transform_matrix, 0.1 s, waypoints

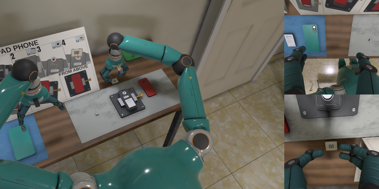R 585 -75 24, -1 1 -100, -5 100 1, 35, tips 0 -27 129, 12 26 131, -12 25 131. L 417 278 158, 0 0 -100, 0 -100 0, 126, tips 0 75 145, 12 -74 147, -12 -74 147. Base. Camera -165 240 1001, 50 -33 -80, -42 -90 10
right matrix: -0.999 -0.054 -0.007 0.585 -0.054 0.998 0.010 -0.075 0.006 0.010 -1.000 0.024; gripper: 0.035; thumb: 0.000 -0.027 0.129; index: 0.012 0.026 0.131; middle: -0.012 0.025 0.131
left matrix: 1.000 0.000 0.000 0.417 0.000 -1.000 0.000 0.278 0.000 0.000 -1.000 0.158; gripper: 0.126; thumb: 0.000 0.075 0.145; index: 0.012 -0.074 0.147; middle: -0.012 -0.074 0.147
base: 0.000 0.000 0.000

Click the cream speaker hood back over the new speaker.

right matrix: -0.999 -0.053 0.004 0.585 -0.053 0.999 0.002 -0.075 -0.004 0.002 -1.000 0.014; gripper: 0.036
left matrix: 1.000 0.000 0.000 0.417 0.000 -1.000 0.000 0.277 0.000 0.000 -1.000 0.158
